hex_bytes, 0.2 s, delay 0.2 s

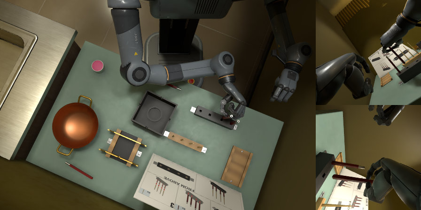R 279 997 108, -35 33 -88, 83 -32 -45, 0, tips 17 34 107, 25 54 109, 6 44 67, -13 42 59. L 468 1027 187, -32 65 -69, 27 76 59, 4, tips 17 -31 107, 25 -60 109, 6 -44 75, -13 -41 67. Base. Camera 1159, 0 99 16, 100 0 0

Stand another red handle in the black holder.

8567E28217E07B880BFEC800800800800800800800800800800800800800800800800800800F45800800800800800800800800800800800800800800800
